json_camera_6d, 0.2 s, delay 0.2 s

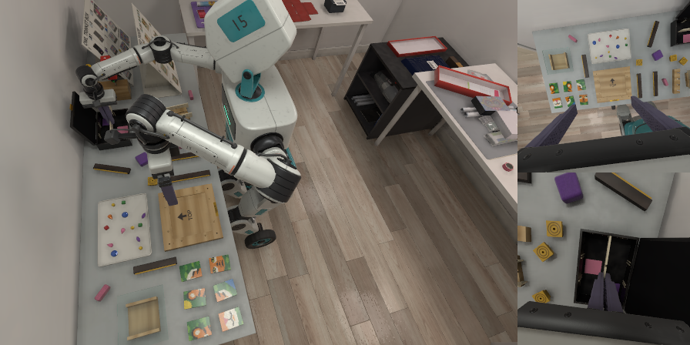R -676 -237 1288, -11 49 87, -96 18 -22, 3. L -247 18 776, -10 51 85, -28 -84 47, 128. Base. Camera 1121, 10 -51 -85
{"right": {"position": [-0.676, -0.237, 1.288], "rotation": [0.264, 0.855, -0.446, -0.958, 0.179, -0.224], "gripper": 0.003}, "left": {"position": [-0.247, 0.018, 0.776], "rotation": [-0.954, 0.193, -0.231, -0.283, -0.836, 0.470], "gripper": 0.128}, "base": [0.000, 0.000, 0.000]}

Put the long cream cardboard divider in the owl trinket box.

{"right": {"position": [-0.677, -0.231, 1.293], "rotation": [0.265, 0.855, -0.446, -0.958, 0.180, -0.224], "gripper": 0.000}, "left": {"position": [-0.247, 0.018, 0.776], "rotation": [-0.954, 0.193, -0.231, -0.283, -0.836, 0.470], "gripper": 0.128}, "base": [0.000, 0.000, 0.000]}
